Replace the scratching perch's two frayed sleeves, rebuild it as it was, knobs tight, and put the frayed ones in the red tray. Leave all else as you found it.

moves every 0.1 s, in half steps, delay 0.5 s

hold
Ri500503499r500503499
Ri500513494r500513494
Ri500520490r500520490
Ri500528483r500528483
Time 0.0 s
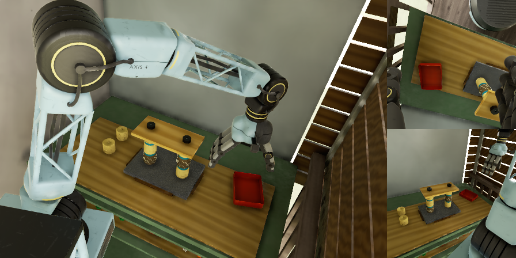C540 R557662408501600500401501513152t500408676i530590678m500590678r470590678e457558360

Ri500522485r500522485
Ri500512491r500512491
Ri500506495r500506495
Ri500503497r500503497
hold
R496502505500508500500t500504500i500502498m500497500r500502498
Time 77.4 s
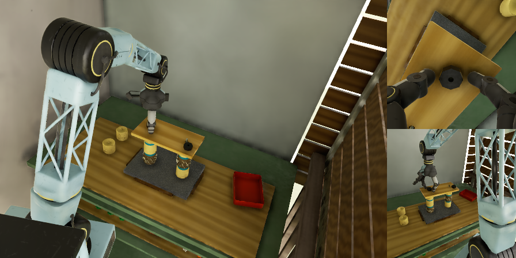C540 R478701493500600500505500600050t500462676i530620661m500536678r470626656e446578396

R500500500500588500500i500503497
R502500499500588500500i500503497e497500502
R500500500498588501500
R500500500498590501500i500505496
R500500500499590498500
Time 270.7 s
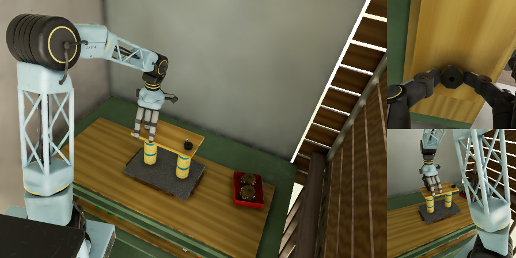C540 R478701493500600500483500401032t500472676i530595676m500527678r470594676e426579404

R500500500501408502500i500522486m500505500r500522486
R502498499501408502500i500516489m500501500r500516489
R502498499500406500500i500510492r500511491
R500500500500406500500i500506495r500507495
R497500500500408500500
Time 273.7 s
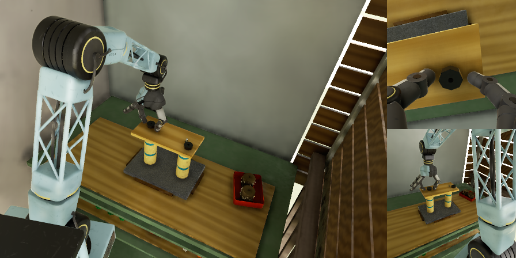C540 R478701493500600500413500550050t500462676i530622659m500536678r470622659e443577397

R500500500501410502500
R500500500500428500500t500503500i500502498m500497500r500503498
Rt500507500m500493500
R500500500500496500500t500510500m500490500
R500500500500508500500t500512500i500503497m500489500
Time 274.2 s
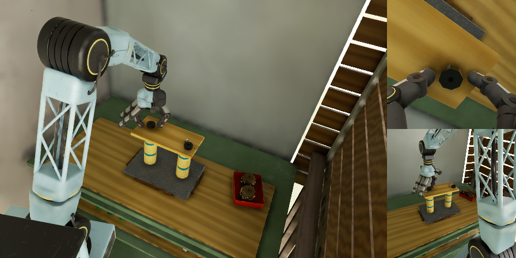C540 R478701493500600500404500473050t500462676i530622659m500536678r470622659e446578396

R500500500500508500500t500512500m500489500
R500500500500508500500t500502499m500496499
R500500500500522500500t500507497i500501499m500489496r500495505
R500500500500552500500t500512495i500497503m500480492r500493506
R500500500500578500500t500514495i500493505m500479492r500493506
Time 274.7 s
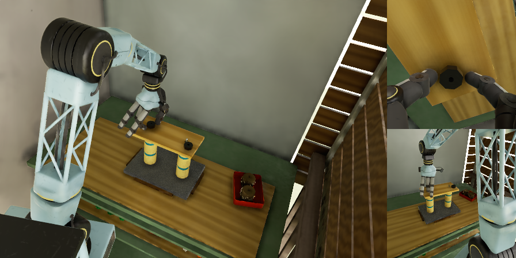C540 R478701493500600500421500439036t500469676i530621660m500528678r470624657e447578395

R500500500500588500500t500515495i500492506m500478492r500490508
R500498500500590500500i500492506r500493505
R500498500500590500500i500492505r500495503
R500498500499590498500t500515495i500494504
R500498500499588498500
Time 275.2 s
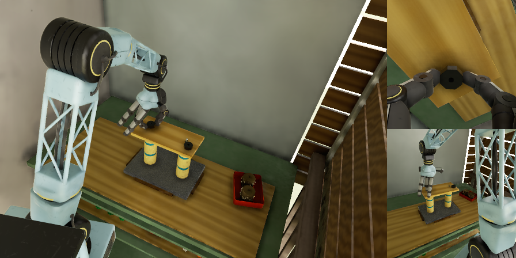C540 R478701493500600500408500462029t500472676i530618663m500525678r470619662e446578396

R500500500500588500500i500495502r500503498
R499498498500588500500
R497498500500590500500
R498500501500590500500i500494503
R497498500500588500500i500493503
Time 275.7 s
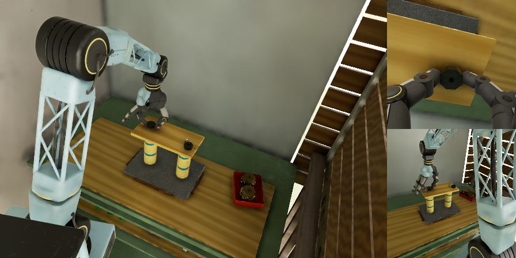C540 R479701493500600500408500539029t500472676i530607671m500525678r470604673e443578397

R497498500499588498500
R497500500500588500500
R498500501500590500500
R498498501498590501500
R498500501498588501500
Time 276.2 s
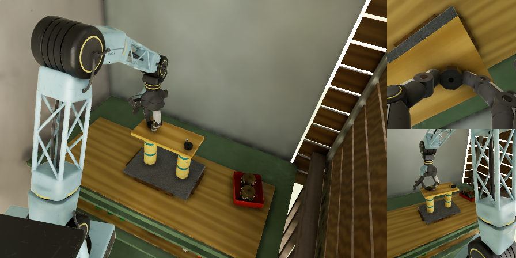C540 R479701493500600500463500593029t500472676i530600674m500525678r470604673e441577398

R498500501500588500500
R497498500500590500500
R498498501500590500500
R498500501500588500500
R498500501500588500500
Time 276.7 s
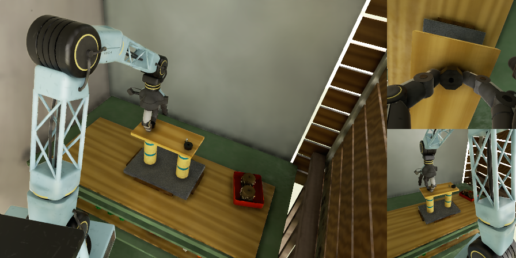C540 R479701493500600500540500592029t500472676i530595676m500525678r470604673e438578399

R498498501498588501500
R498498501498590501500
R497500502500590500500
R498500501500590500500
R498500501500592500500
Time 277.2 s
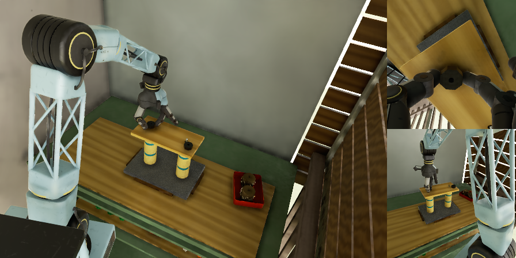C540 R479701492500600501593500537029t500472676i530595676m500525678r470604673e435578400

R500500503498594501500
R500498503498594501500
R500500503500592500500
R498500501500592500500
R498498501500592500500
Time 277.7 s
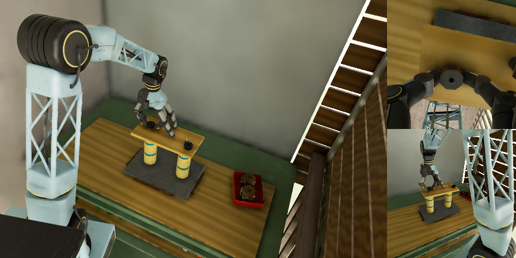C540 R478701492500600500591500459029t500473676i530595676m500525678r470604673e432578401

R501500502500592500500
R500500500500590500500
R500500500500564500500e480504510
hold
R500498500500506500500
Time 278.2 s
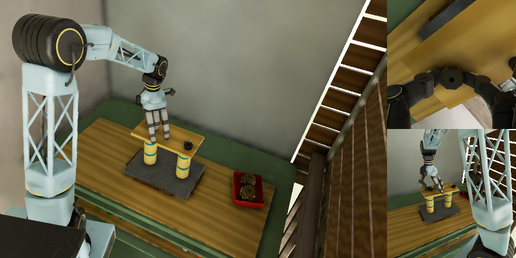C540 R478702493500600500532500405029t500473676i530595676m500525678r470604673e429579403

hold
hold
hold
hold
hold
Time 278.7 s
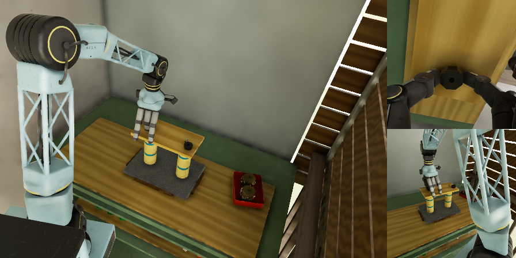C540 R478702493500600500480500402029t500473676i530595676m500525678r470604673e425579404

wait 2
R501498502500496500500t500509498m500486496r500502499
R501498502500494500500t500501500m500497500r500501500
R500498500500492500500t500499500m500501500
R500498500500492500500
R500500500500492500500t500499499m500500499
R500500500500488500500m500500499
R500500500502460499500t500496500i500502499m500503500r500502499
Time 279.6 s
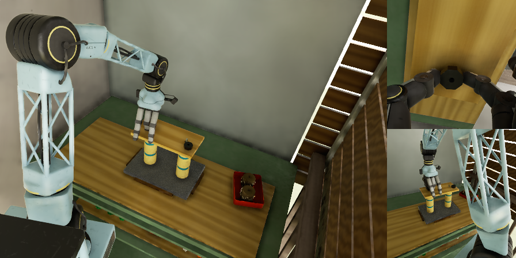C540 R478701493500600500481500402030t500473676i530595676m500526678r470605673e425579405

R500498500502428499500t500491500i500514493m500508500r500509494
R500498500500410500500t500491500i500517491m500510500r500511493
R500500500500408500500t500494500i500520488m500507500r500515489
R500500500501408502500i500517488m500502500
R499500498501406502500i500512491m500499500r500509493
